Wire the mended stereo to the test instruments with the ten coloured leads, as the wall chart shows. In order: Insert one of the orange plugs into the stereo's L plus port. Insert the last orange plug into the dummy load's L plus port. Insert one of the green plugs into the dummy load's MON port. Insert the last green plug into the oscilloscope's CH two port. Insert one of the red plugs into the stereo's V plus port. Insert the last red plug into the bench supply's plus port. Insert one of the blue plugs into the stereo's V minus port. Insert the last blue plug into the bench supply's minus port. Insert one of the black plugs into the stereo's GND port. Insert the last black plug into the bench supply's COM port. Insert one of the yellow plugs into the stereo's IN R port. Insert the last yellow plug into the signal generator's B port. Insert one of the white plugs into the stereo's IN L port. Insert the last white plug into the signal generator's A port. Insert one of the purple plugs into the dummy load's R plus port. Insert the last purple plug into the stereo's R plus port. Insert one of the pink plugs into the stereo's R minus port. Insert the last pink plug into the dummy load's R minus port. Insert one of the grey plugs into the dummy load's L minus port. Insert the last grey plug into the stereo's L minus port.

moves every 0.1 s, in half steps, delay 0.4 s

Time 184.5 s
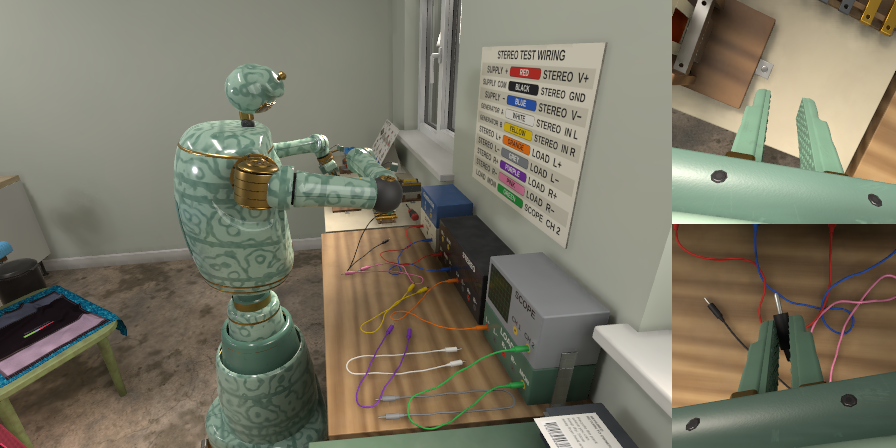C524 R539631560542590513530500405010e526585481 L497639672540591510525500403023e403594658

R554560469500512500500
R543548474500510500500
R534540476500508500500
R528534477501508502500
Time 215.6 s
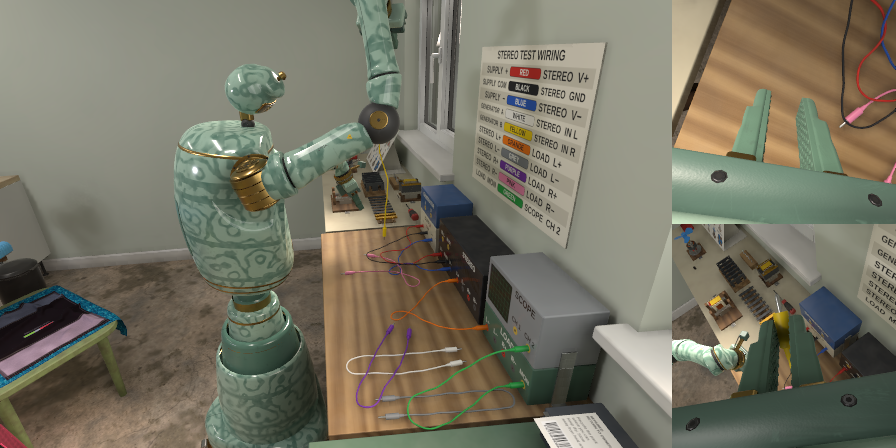C524 R538499537534554577591500459010e522538472 L516638599539591510525500403022e448612645

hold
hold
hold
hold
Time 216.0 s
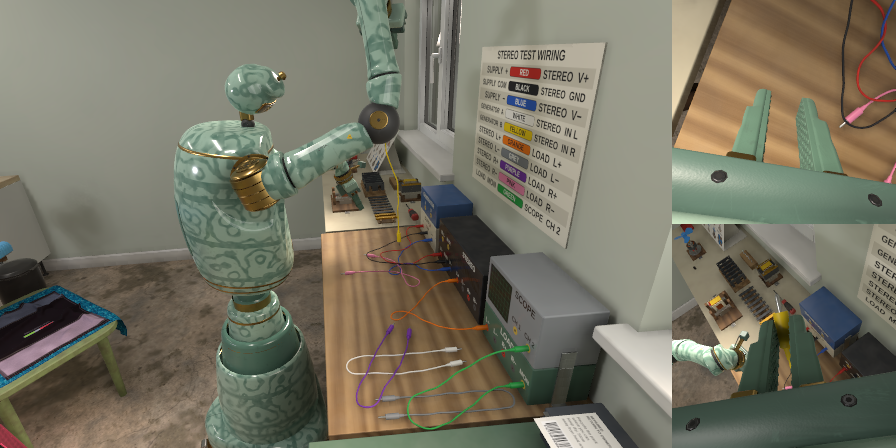C524 R538499537534554577591500459010e522538472 L516638599539591510525500403022e448612645

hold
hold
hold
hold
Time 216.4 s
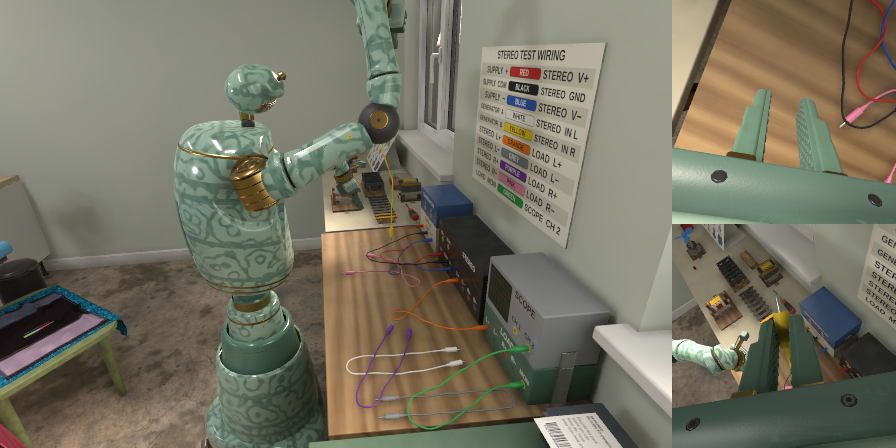C524 R538499537534554577591500459010e522538472 L516638599539591510525500403022e448612645

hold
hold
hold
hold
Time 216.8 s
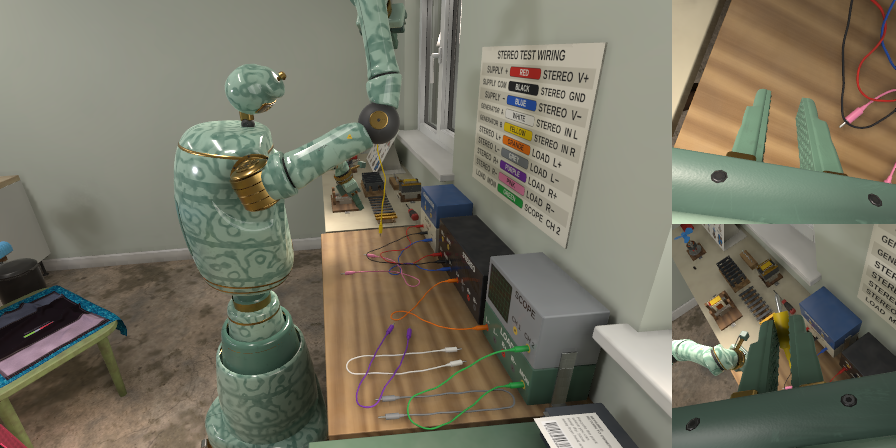C524 R538499537534554577591500459010e522538472 L516638599539591510525500403022e448612645

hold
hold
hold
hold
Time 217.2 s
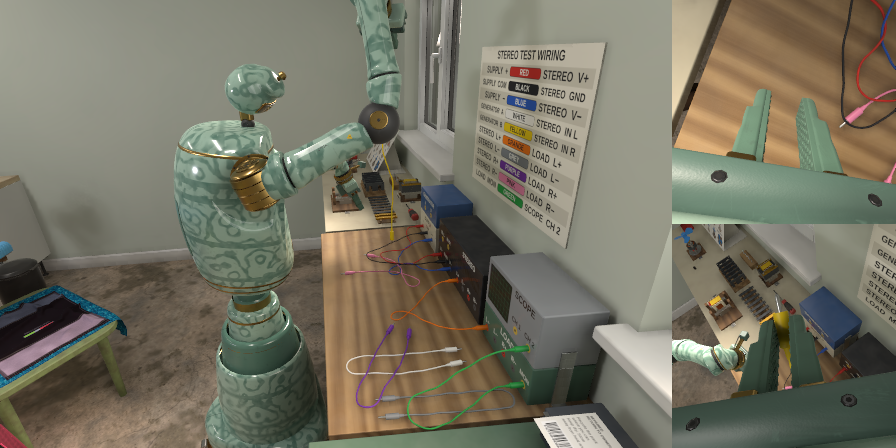C524 R538499537534554577591500459010e522538472 L516638599539591510525500403022e448612645

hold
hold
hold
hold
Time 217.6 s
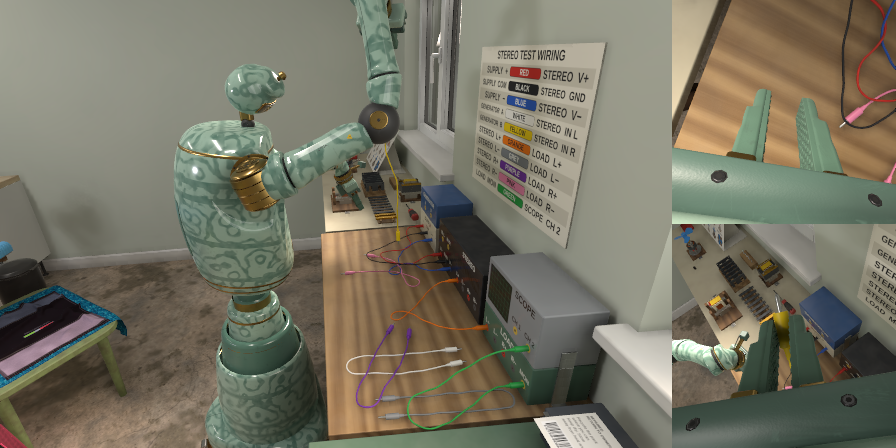C524 R538499537534554577591500459010e522538472 L516638599539591510525500403022e448612645

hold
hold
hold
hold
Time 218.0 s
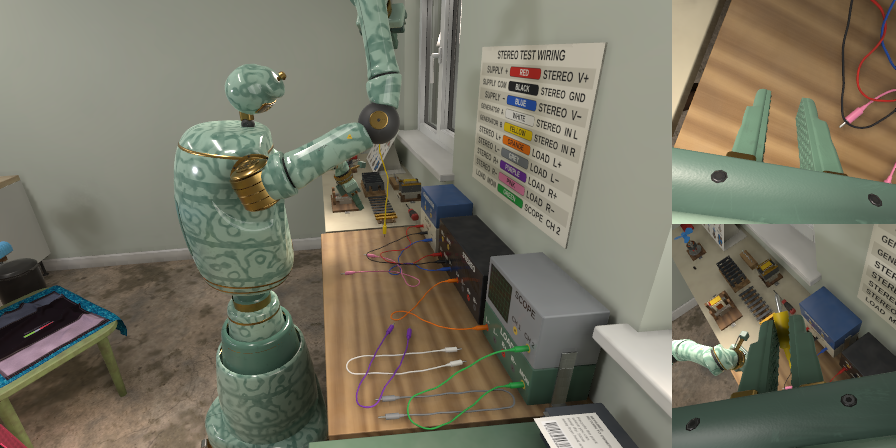C524 R538499537534554577591500459010e522538472 L516638599539591510525500403022e448612645

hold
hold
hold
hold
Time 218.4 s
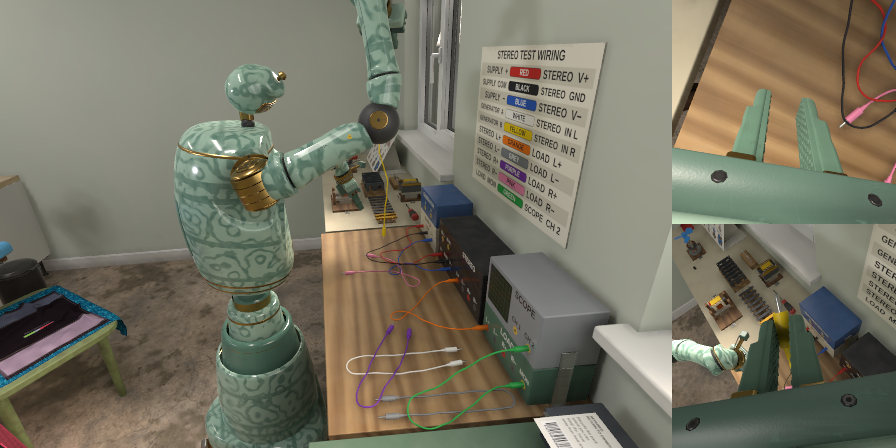C524 R538499537534554577591500459010e522538472 L516638599539591510525500403022e448612645

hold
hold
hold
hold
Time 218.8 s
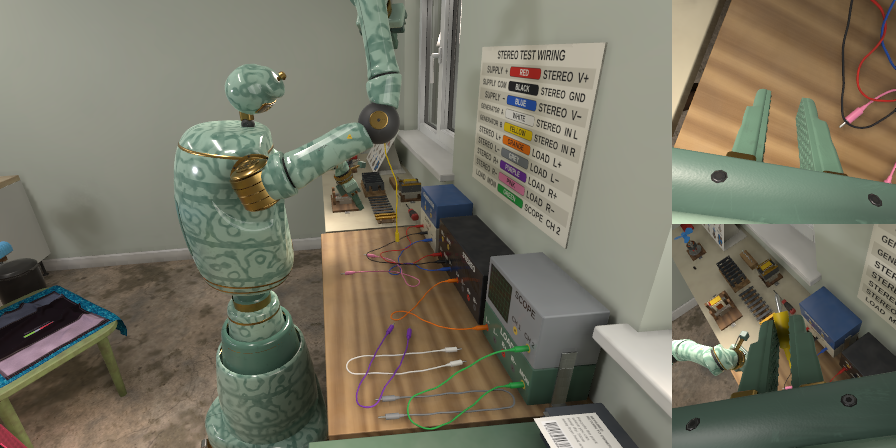C524 R538499537534554577591500459010e522538472 L516638599539591510525500403022e448612645

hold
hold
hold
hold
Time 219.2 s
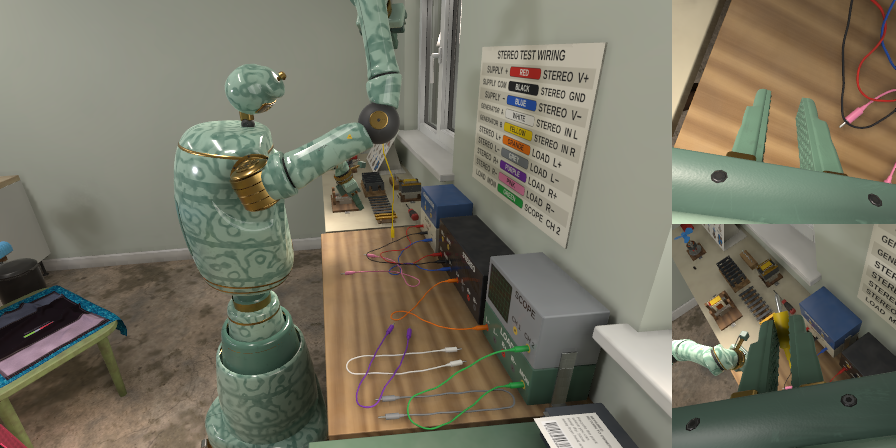C524 R538499537534554577591500459010e522538472 L516638599539591510525500403022e448612645

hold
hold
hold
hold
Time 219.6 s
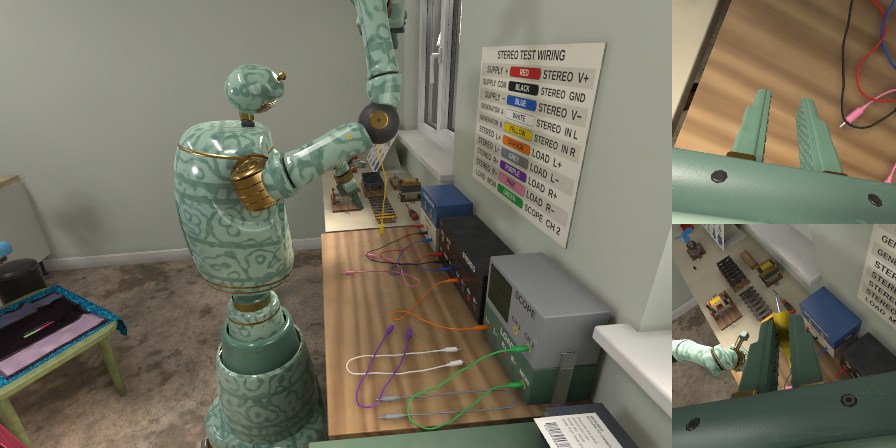C524 R538499537534554577591500459010e522538472 L516638599539591510525500403022e448612645

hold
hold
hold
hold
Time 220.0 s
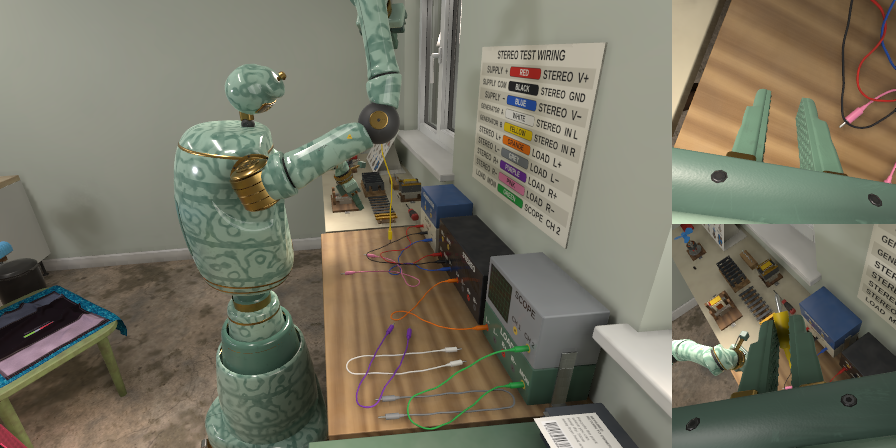C524 R538499537534554577591500459010e522538472 L516638599539591510525500403022e448612645

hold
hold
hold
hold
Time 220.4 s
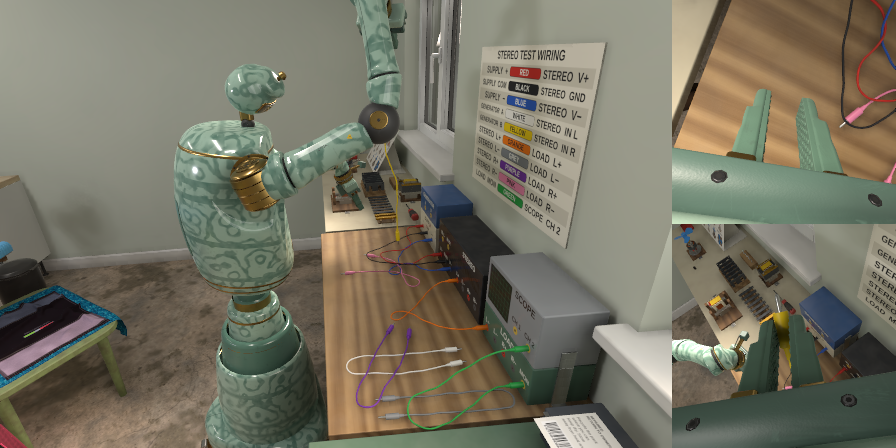C524 R538499537534554577591500459010e522538472 L516638599539591510525500403022e448612645

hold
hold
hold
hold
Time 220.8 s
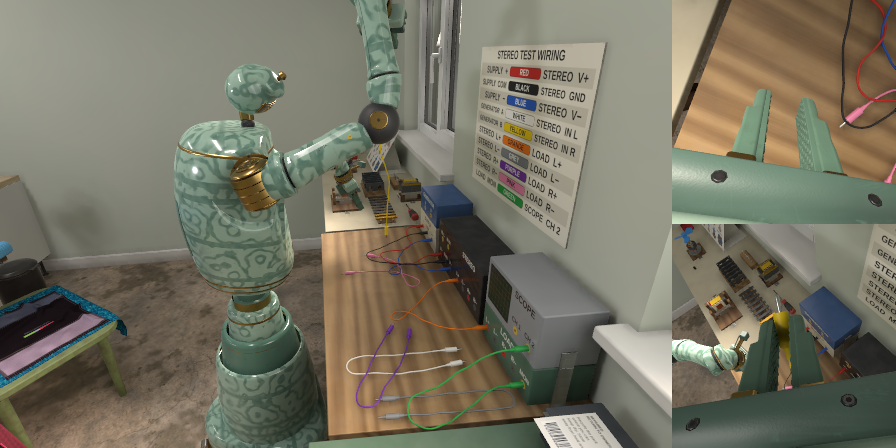C524 R538499537534554577591500459010e522538472 L516638599539591510525500403022e448612645

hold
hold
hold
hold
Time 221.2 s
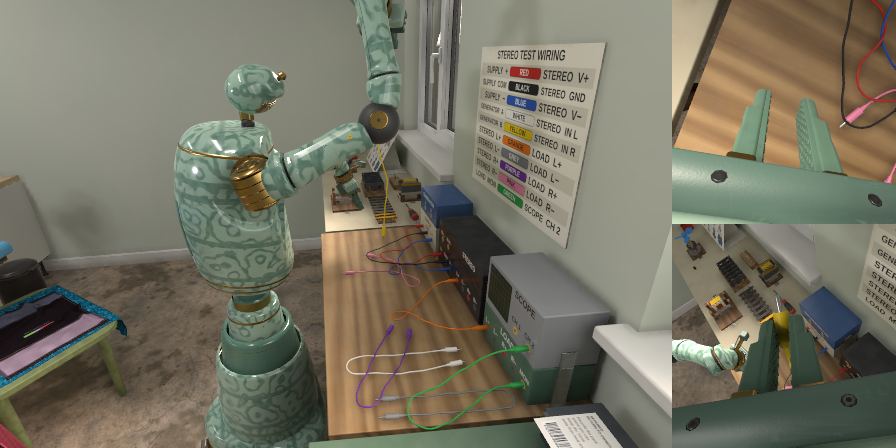C524 R538499537534554577591500459010e522538472 L516638599539591510525500403022e448612645

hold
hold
R497498517 L496498515
R498500536 L492498533
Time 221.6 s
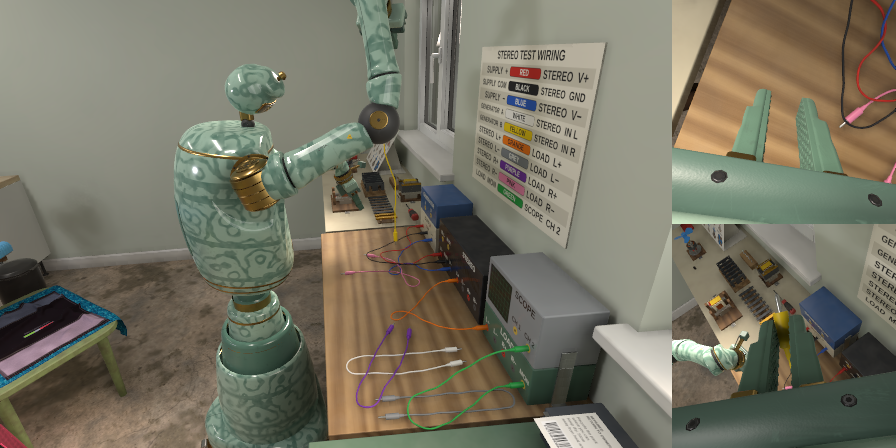C524 R538499537534554577591500459010e522538472 L516638599539591510525500403022e448612645

R497500551 L486500552
R496502557e494502551 L481500560
R498502558 L484498550
R497502561502500499500 L488498535
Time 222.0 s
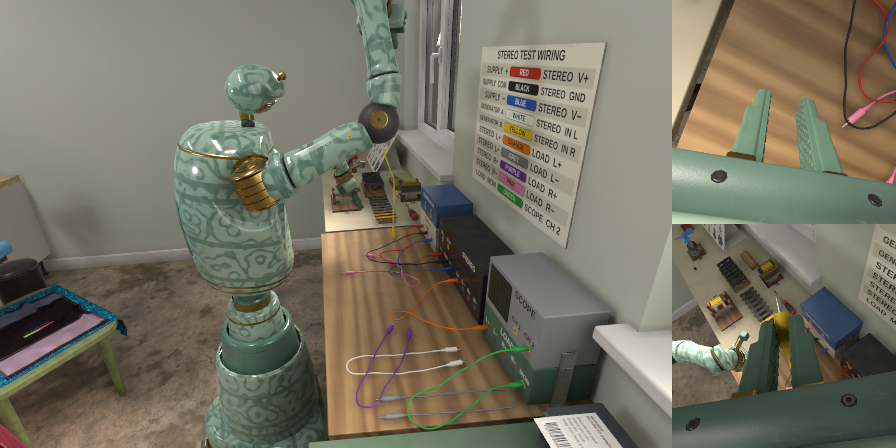C524 R538499539534554577591500459010e522538473 L515638601539591510525500403022e447611646

R497500568 L496500518
R497500578
R496502591e472496571
R496504601e466494576 L498498501
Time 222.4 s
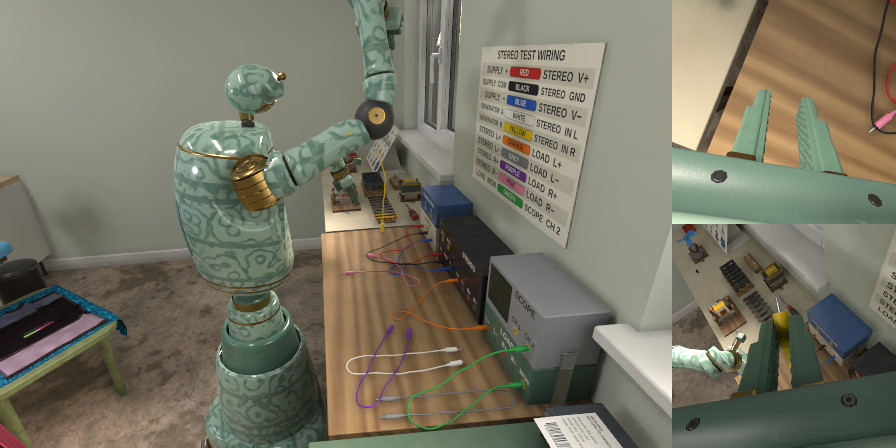C524 R538499553534554577591500459010e520538486 L512638613539591510525500403022e437607653

R496510608
R496516608e464486550
R498528600e474486529
R499538592e481492521
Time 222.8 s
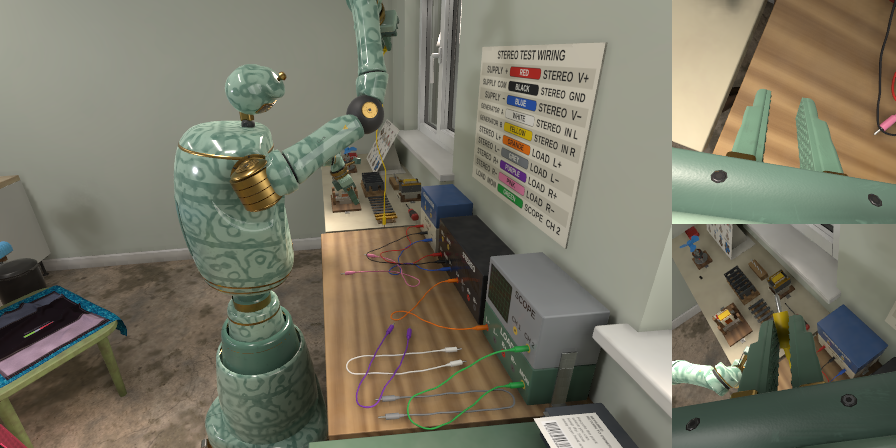C524 R537500569534555577591500460010e516536496 L512638614539591510525500403022e436607653

R497546586502502499500e483498524
R496550577e485502528
R492556557497504502500e490506520
R490562537493508505500e498514511
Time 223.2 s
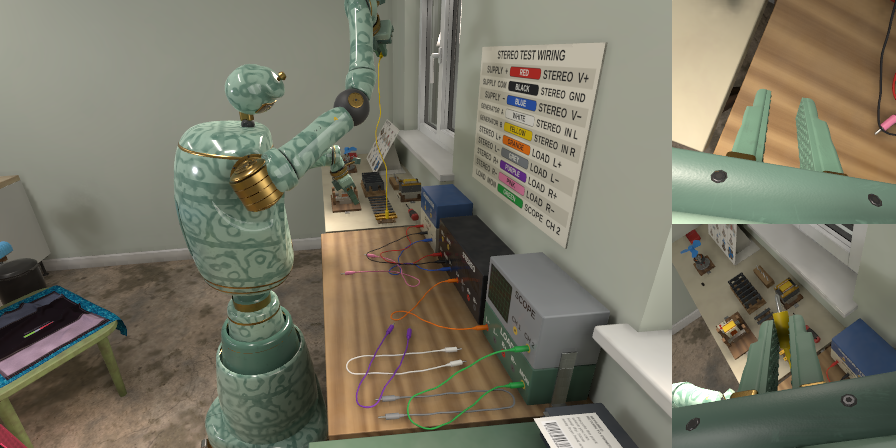C524 R537505592534555576591500459010e509533507 L512638614539591510525500403022e436606653

R486572522493510505500e513528508
R485582513491512504500e518538504
R485592506489512505500
R484596499490512507500
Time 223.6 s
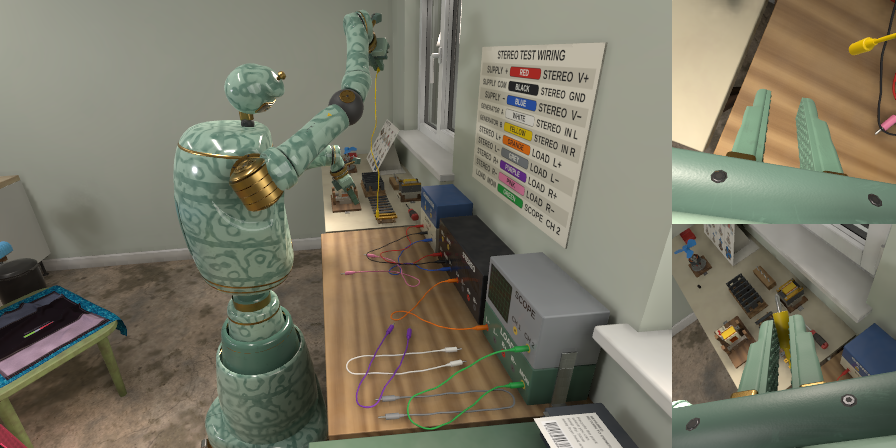C524 R536517607536556574590500457010e505534513 L512638614539591510525500403022e436606653

R481598484489514508500
R478600469485516510500
R474602457484518512500
R473602448482520513500
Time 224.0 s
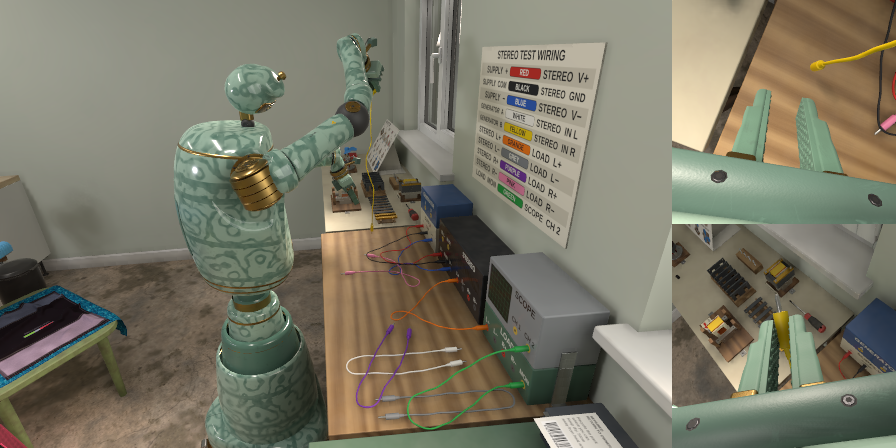C524 R533535610540562567586500449010e509541513 L512638614539591510525500403022e436606653

R475600444483522514500
R480600441483522514500
R485600437485522513500
R492598437488522514500
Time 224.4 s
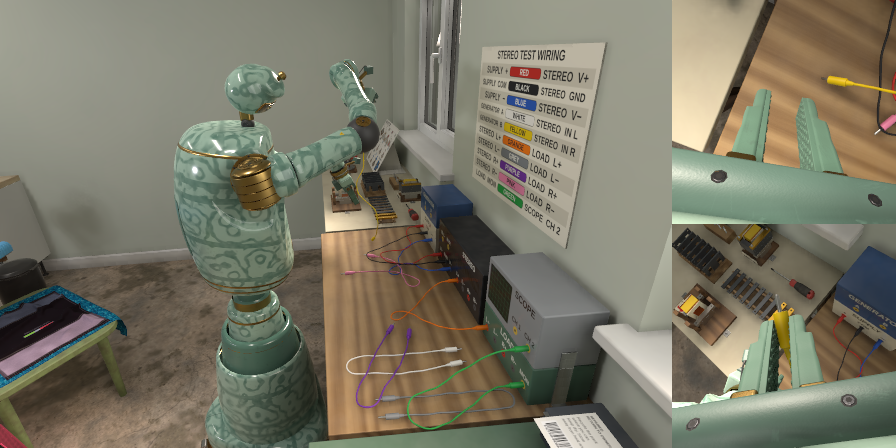C524 R528557603544570556579500438010e515551510 L512638614539591510525500403022e436606653

R499594437488524514500
R508590435489524513500
R515588438491522511500
R520586439493522510500
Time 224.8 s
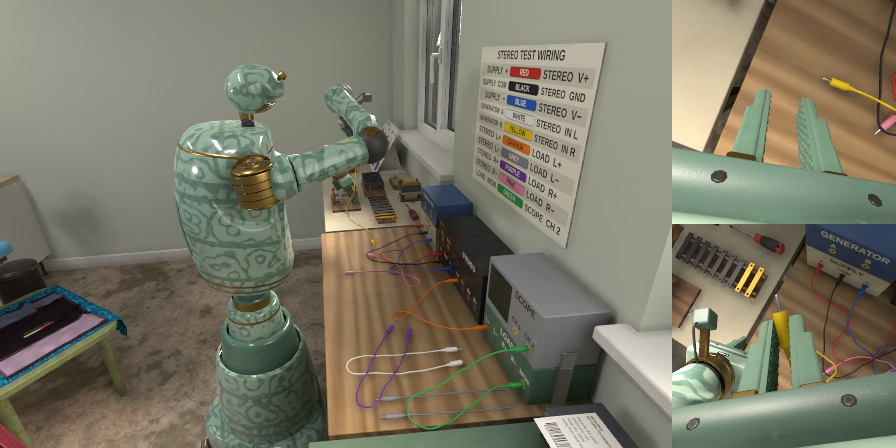C524 R524579591545579541568500426010e520557503 L512638614539591510525500403022e436606653

R526584437494522509500
R532582435494522509500e513546453
R541580434495524506500e509550451
R547578435496524505500e506560449
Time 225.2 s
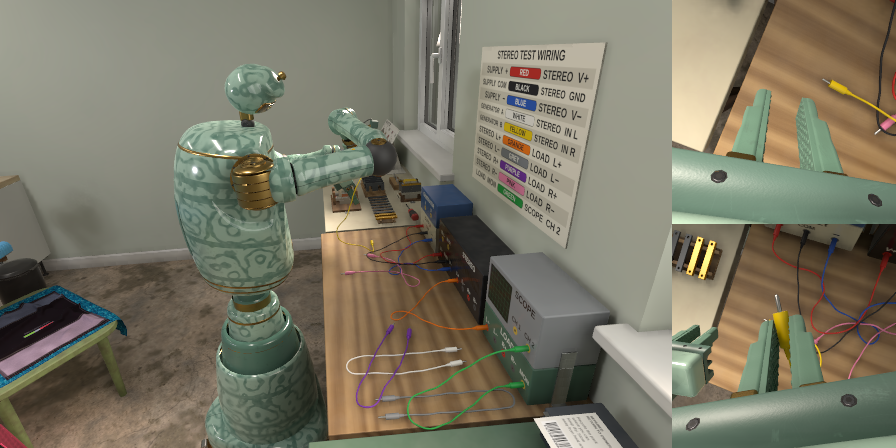C524 R527599577543586528554500416010e524563494 L512638614539591510525500403022e436606653

R552576436498524504500e502562447
R558574436498522504500 L499500498
R565570439498522504500
R567566442500520503500
